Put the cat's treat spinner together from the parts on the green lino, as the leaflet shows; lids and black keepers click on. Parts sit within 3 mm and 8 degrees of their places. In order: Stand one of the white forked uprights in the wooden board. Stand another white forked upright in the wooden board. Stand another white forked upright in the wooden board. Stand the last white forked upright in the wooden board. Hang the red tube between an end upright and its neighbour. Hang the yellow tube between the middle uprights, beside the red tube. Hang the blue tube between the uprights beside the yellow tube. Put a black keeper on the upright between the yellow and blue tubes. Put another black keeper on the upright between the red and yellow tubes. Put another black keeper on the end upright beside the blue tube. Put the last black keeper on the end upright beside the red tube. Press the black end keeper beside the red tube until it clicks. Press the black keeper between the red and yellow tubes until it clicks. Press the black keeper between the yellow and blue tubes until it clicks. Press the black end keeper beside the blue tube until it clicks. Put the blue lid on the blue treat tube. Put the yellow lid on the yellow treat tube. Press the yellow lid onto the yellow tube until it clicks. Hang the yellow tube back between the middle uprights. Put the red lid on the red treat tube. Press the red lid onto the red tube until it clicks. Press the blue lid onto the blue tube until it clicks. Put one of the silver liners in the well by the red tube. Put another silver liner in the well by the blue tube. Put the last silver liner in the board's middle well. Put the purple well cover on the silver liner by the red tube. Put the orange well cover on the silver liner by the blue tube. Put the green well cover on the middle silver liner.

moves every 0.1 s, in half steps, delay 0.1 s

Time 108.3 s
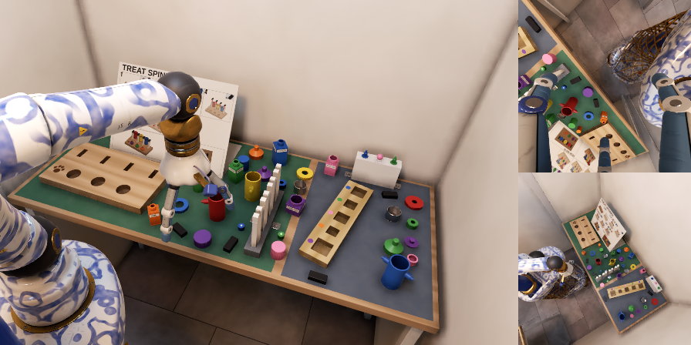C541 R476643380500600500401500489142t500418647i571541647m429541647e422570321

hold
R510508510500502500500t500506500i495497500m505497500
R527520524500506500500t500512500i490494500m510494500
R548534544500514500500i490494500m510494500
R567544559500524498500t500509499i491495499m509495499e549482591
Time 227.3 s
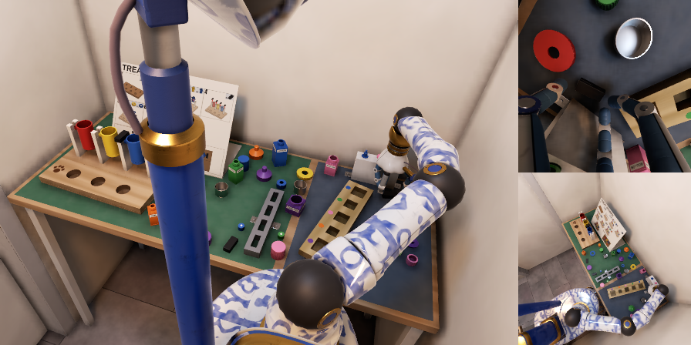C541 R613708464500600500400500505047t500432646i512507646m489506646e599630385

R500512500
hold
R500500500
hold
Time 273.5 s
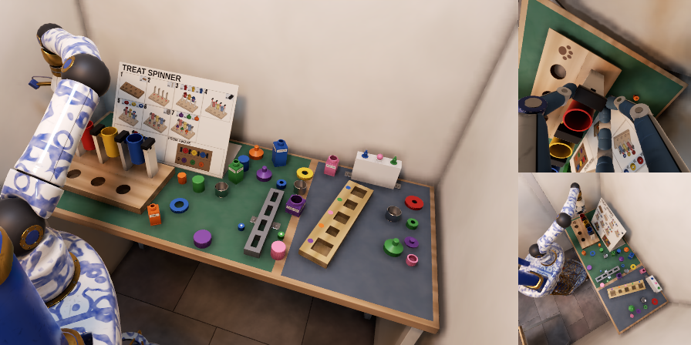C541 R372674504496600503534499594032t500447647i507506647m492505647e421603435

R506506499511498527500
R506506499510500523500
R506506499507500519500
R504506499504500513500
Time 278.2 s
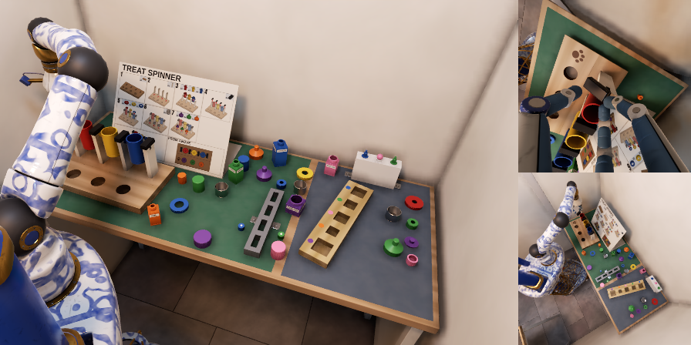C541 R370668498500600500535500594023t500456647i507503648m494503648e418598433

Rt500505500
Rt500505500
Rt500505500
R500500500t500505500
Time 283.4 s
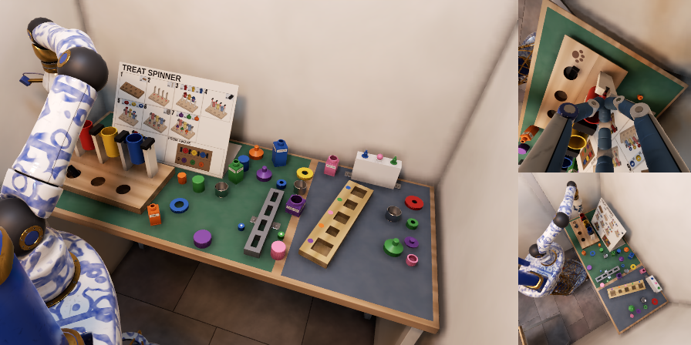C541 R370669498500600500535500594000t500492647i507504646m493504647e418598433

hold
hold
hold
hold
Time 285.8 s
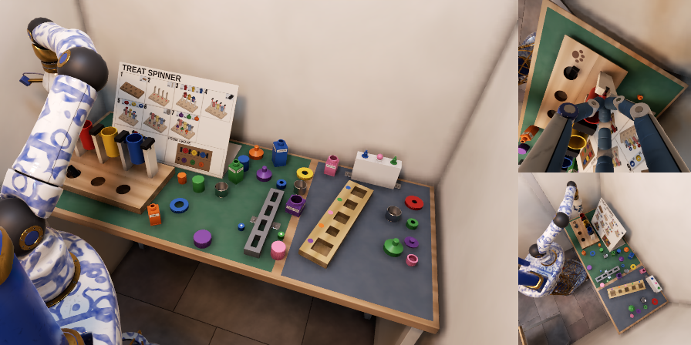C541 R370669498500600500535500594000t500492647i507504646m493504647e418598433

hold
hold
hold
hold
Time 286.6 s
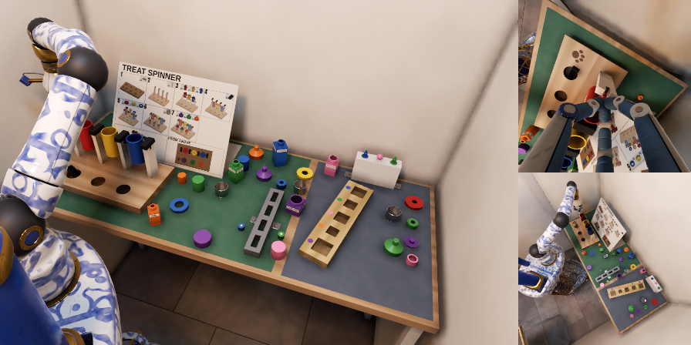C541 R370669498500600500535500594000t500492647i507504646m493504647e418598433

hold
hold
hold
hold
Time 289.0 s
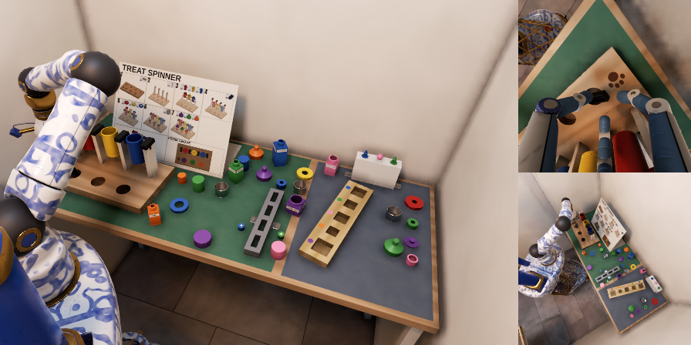C541 R365693476500600499503501600044t500470647i527515647m475515647e425599431

Ri505503501
Ri505503501
Ri505503501
Ri505503501
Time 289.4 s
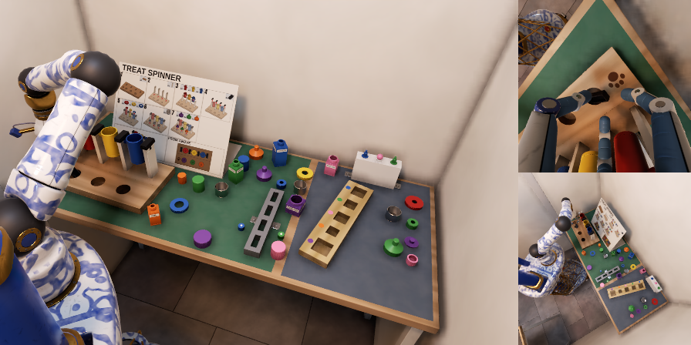C541 R365693476500600499503501600049t500469647i532518648m474515647e425599431

Ri505503500
Ri504502500
Ri504502500
Ri504502500
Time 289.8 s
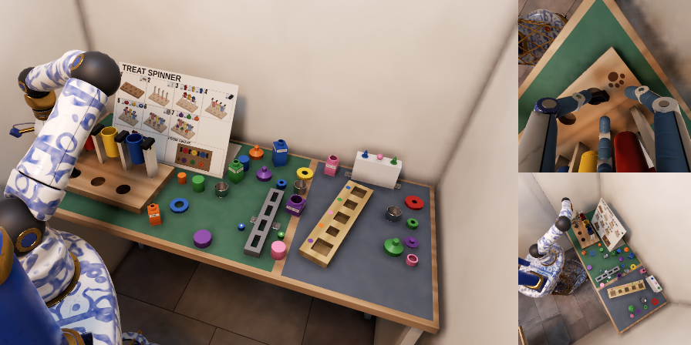C541 R365693476500600499503501600053t500469647i537521649m474515647e425599431

Ri504502500
Ri504502500
Ri503502500
Ri503502499
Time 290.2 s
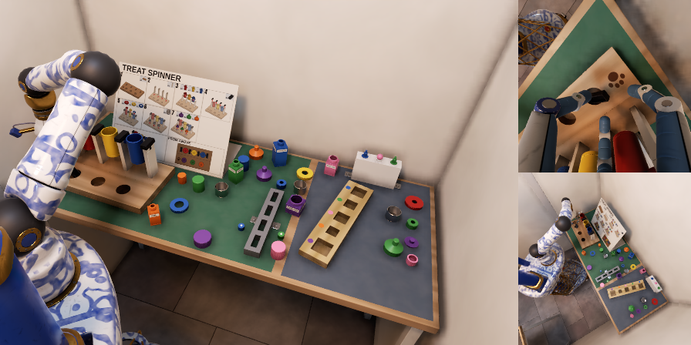C541 R365693476500600499503501600056t500469647i541524649m474515647e425599431

Ri503502499
R500504502502500502500i503502499
R501518506505498505500i504502499e517514503
R504532510506498509500i504502499e523522504
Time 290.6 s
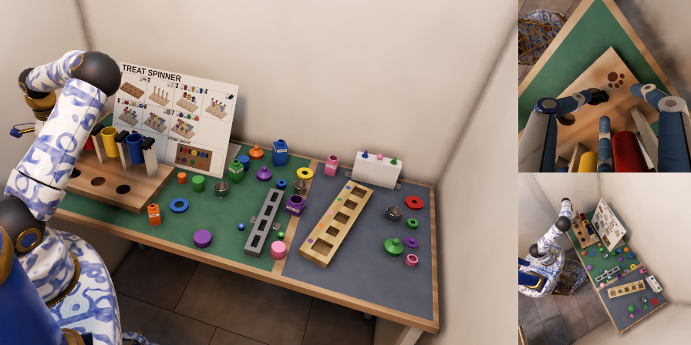C541 R365693476499600500503500600058t500469647i544526648m474515647e425599431

R504540510506498509500i504502499
R503536504i504503499
R500526502503500504500
R500518500
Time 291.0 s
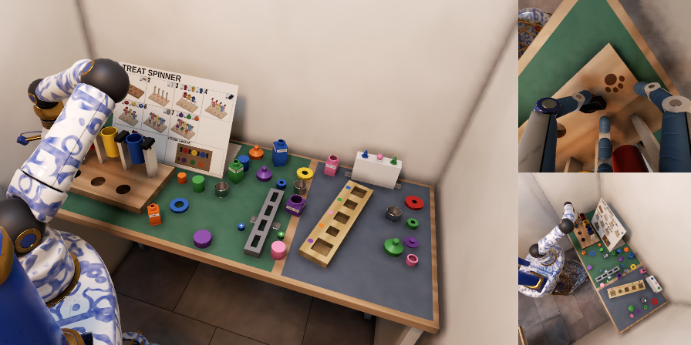C541 R366701477495600503502497600062t500469647i549528647m474515647e428603432

R500510500
hold
hold
hold
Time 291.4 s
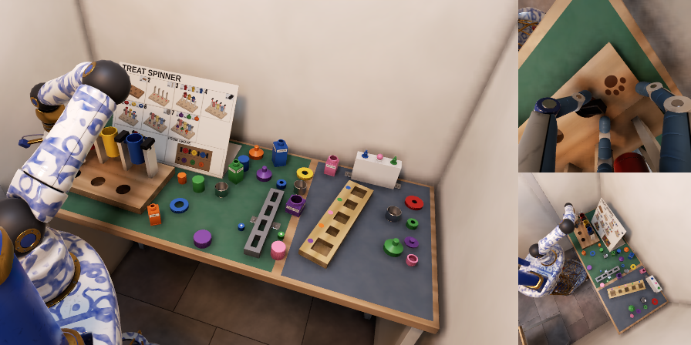C541 R366703477494600504502496600063t500469647i550529646m474515647e429604432

Rt500505500m503498500
Rt500503501m502498501
Rt500503501
Rt500503501m502499501
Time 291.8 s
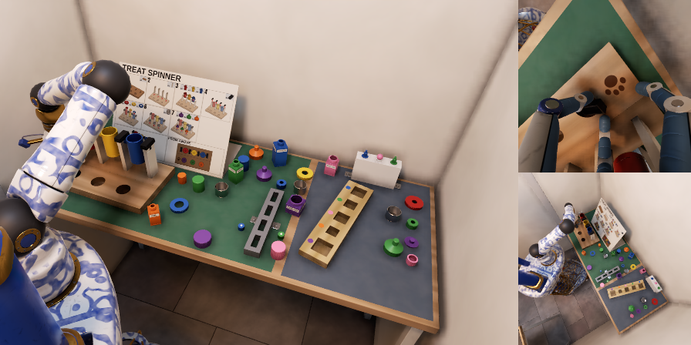C541 R366703477494600504502496600059t500473647i550529646m476514647e429604432

Rt500503501m502499501
Rt500503501m502499501
Rt500503501m502499501
Rt500504500m502499500
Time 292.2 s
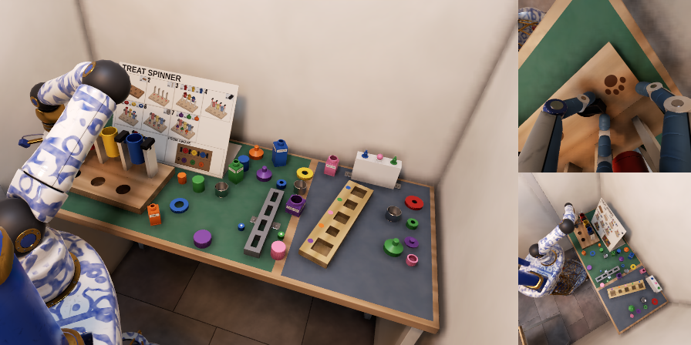C541 R366702477494600504502496600056t500476649i550529646m477513648e429604432

Rt500505499m502499500
Rt500505499m503499500
Rt500505499
Rt500505499
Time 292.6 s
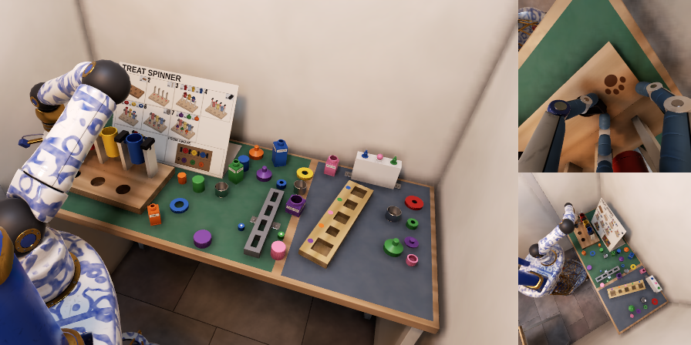C541 R366702477494600504502496600051t500481648i550529646m480512648e429604432

hold
Rt500504499
Rt500504499
Rt500504500
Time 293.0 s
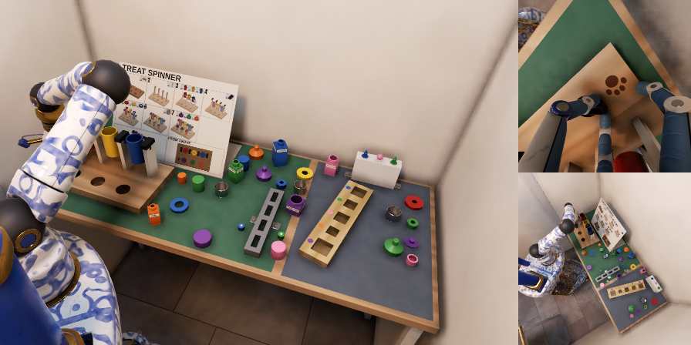C541 R366702477494600504502496600049t500483648i550529646m480513649e429604432

hold
Rt500505499
Rt500507497
Rt500509495
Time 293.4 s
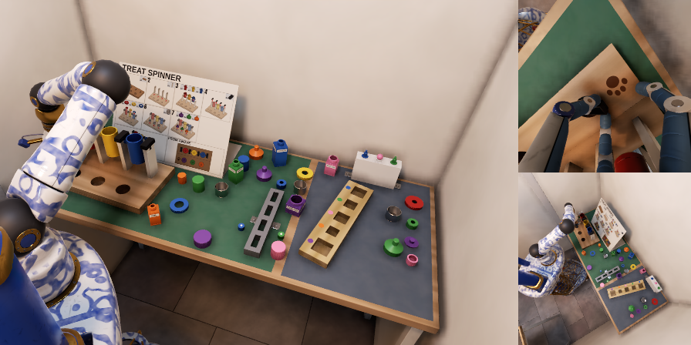C541 R366702477494600504502496600048t500485648i550529646m480513649e429604432

Rt500509495
Rt500509495
Rt500507497
Rt500505499
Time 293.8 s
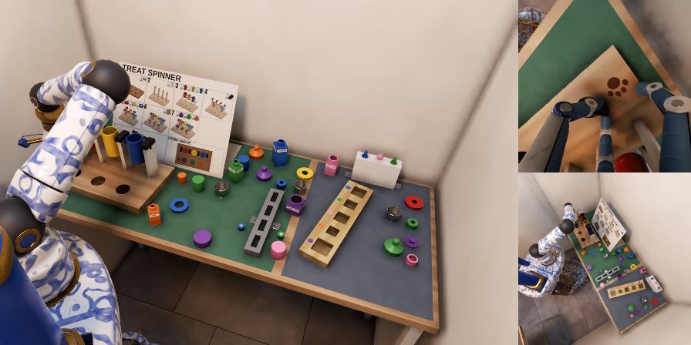C541 R365702477494600504502496600047t500490645i550529646m479515649e429604432

Rt500503500
Rt500502500
Rt500500501
Rt500499501
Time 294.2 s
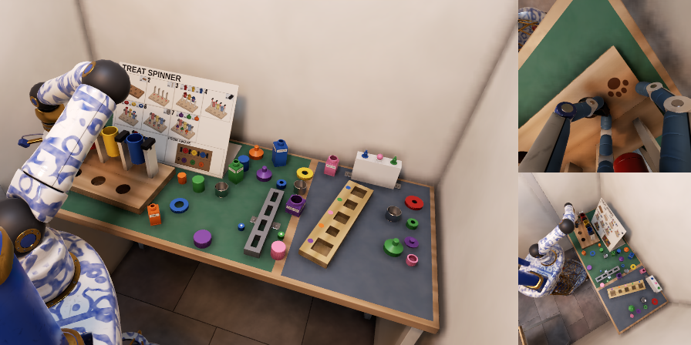C541 R366702477494600504502496600047t500489647i550529646m479516649e429604432

R499500496
R500500490t500499498
R500498488t500498499
R500496488
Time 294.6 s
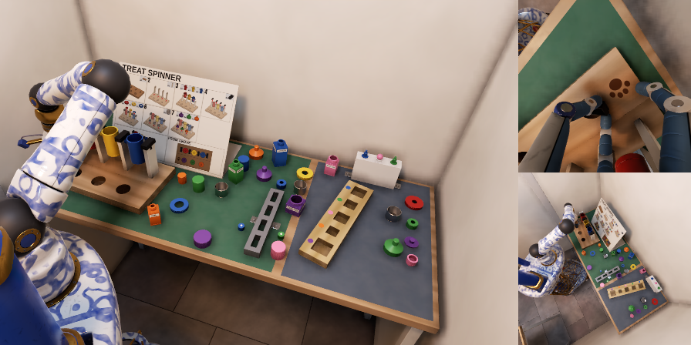C541 R366702476494600504502496600048t500487647i550529646m479514649e429603432

R502494489t500502498
R506492489t500505498
R508490490t500506498
R510488490t500504500
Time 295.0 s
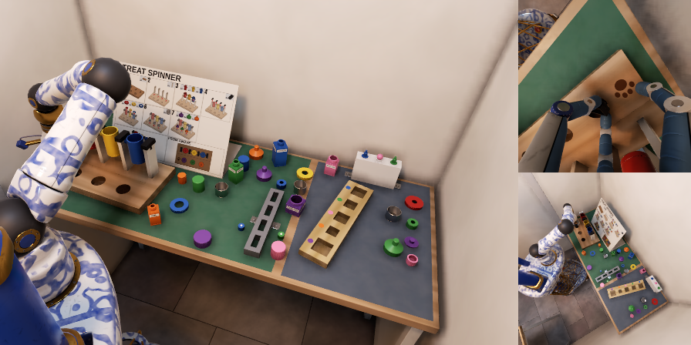C541 R367700474494600504502496600048t500487646i550529646m480514649e430601430

R514490487t500504499
R516492485
R520496484
R520498484
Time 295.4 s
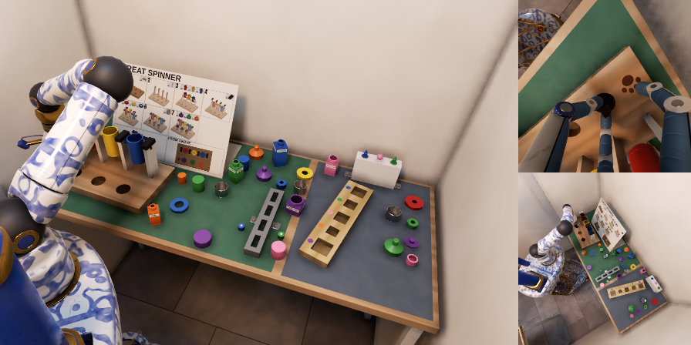C541 R370699471493600504502496600047t500489646i550529646m479515649e433599427

R518500485
R512500488
R507500495
hold
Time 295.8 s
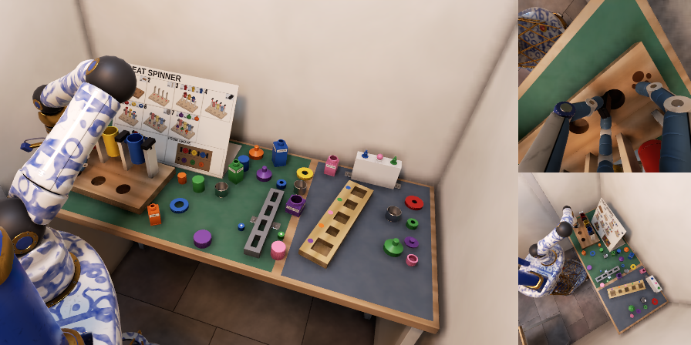C541 R372699468493600504502496600047t500489646i550529646m479515649e435598424

hold
hold
hold
R507502495502500498500
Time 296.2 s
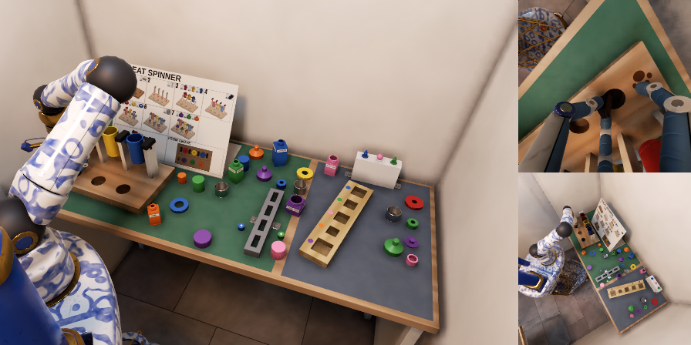C541 R372699468493600504502496600047t500489646i550529646m479515649e435598424

R514506489
R518508485503500495500
R518508485505500495500
R518508485505500495500
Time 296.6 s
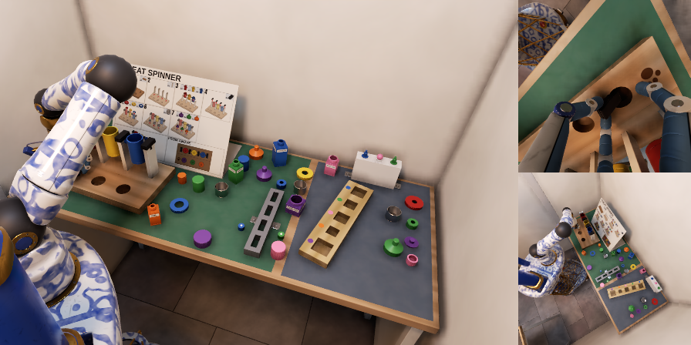C541 R375700466496600506502494600047t500489646i550529646m479515649e435597423

R518508485505500495500
R518508485505500495500
R516508485505500495500
R516506485
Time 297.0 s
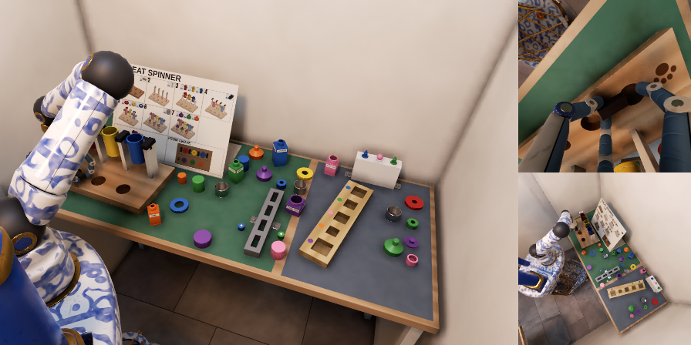C541 R379702463499599510501490599047t500489646i550529646m479515649e435593420

R514502489504500497500
R509502492
hold
R500500500
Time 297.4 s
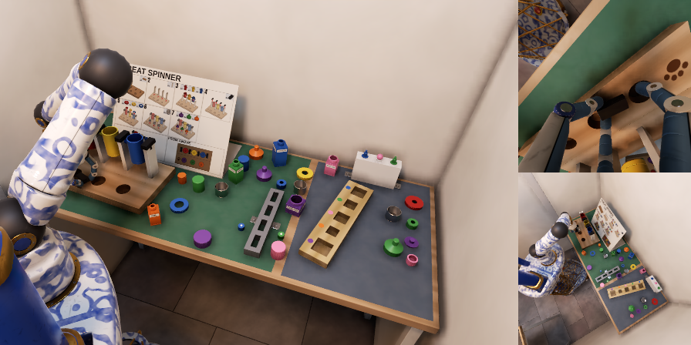C541 R381703461501599512501488599047t500489646i550529646m478515649e435592418

hold
hold
hold
hold
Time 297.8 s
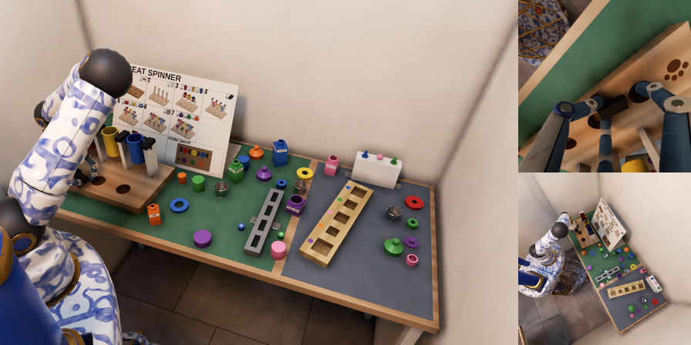C541 R381702461501599512501488599047t500489646i550529646m478515649e435592418

hold
Rt500497499i495497500m497502500
hold
Rt500493502i495497500
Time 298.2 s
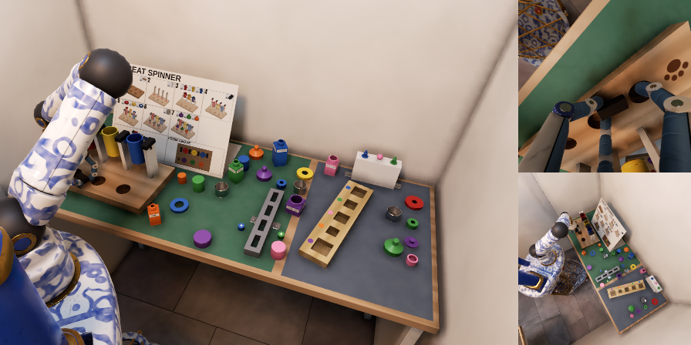C541 R381702461501599512501488599048t500487645i547527646m477516649e435592418

Rt500493502i497498500m497501499
Rt500493502m497500499
Rt500493502
Rt500493502
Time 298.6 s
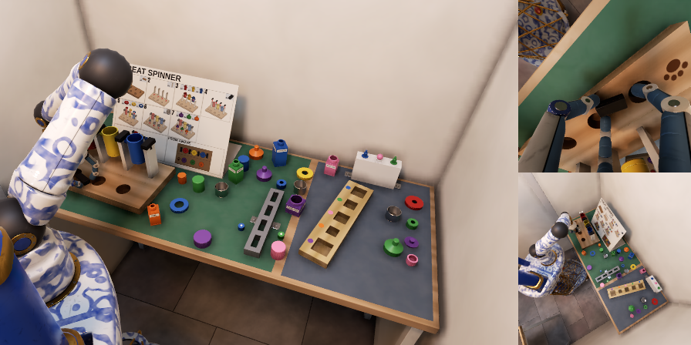C541 R381702461501599512501488599050t500482647i544526646m474516649e435592418

Rt500493502m500500499
Rt500493502
Rt500493502
Rt500493502
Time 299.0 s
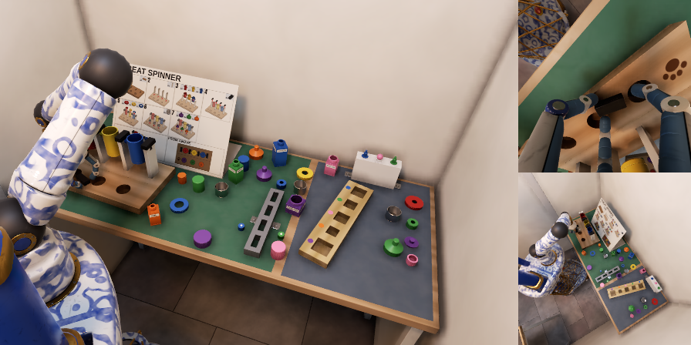C541 R381702461501599512501488599052t500480647i544526646m474516648e435592418

Rt500493502
Rt500492502
hold
hold
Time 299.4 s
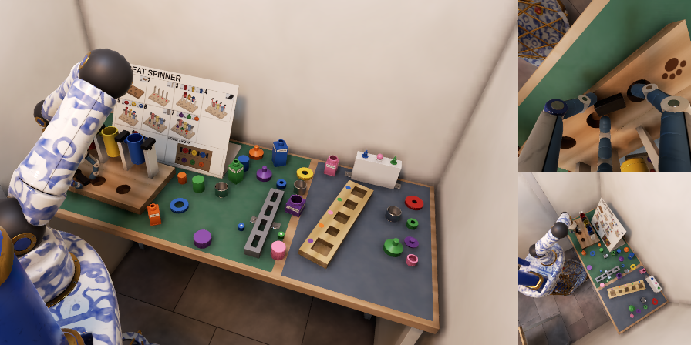C541 R381702461501599512501488599053t500478647i544526646m474516648e435592418

Rt500492502
hold
hold
hold
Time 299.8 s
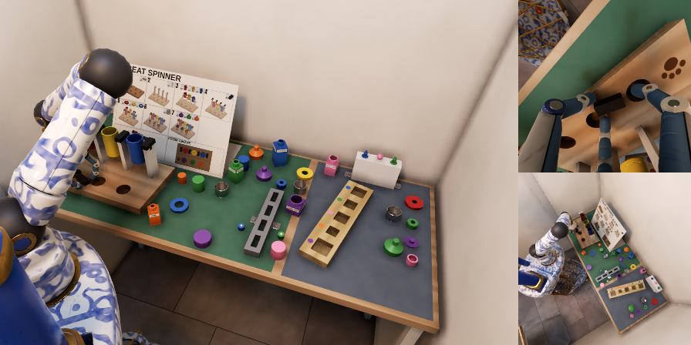C541 R381702461501599512501488599055t500476647i544526646m474516648e435592418

Rt500492501
hold
hold
Rt500492501
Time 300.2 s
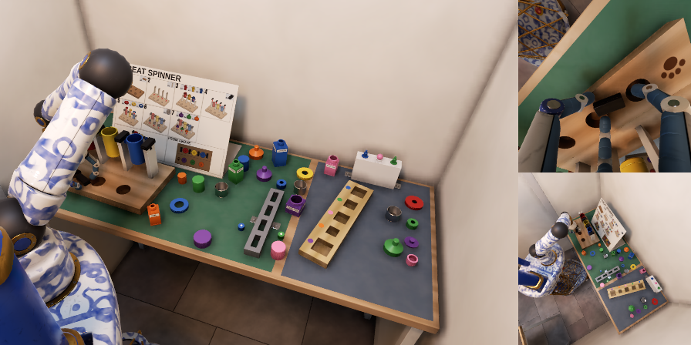C541 R381702461501599512501488599056t500474647i544526646m474516648e435592418

hold
hold
Rt500492501
Rt500492501m499500500
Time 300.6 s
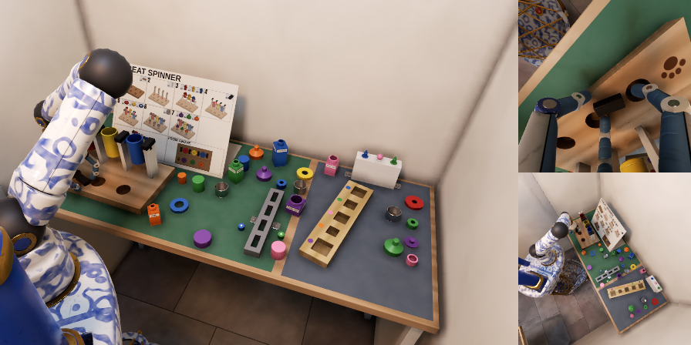C541 R381702461501599512501488599061t500467648i544526646m474516648e435592418

Rt500492501
R500494500t500470499
R500482500m499500499
R498472502500492500500
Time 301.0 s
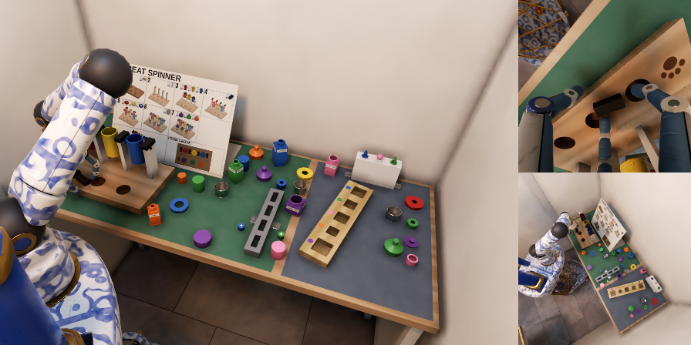C541 R381702461501599512501488599073t500449649i544526646m473516648e435591418

R495464507498480500500
R492466512494464499500
R490474512492450499500
R488480512491442497500
